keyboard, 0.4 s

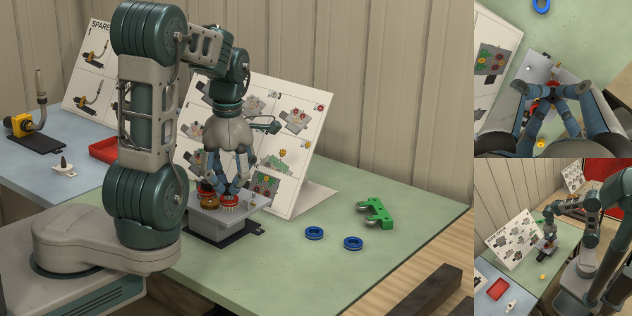R -23 667 1316, 0 100 0, -82 0 -57, 20, tips 0 -20 156, 20 0 157, 0 19 157, -19 0 157. Base. Camera 1631, 0 42 91, 100 1 0

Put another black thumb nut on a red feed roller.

> d1 f8 x15
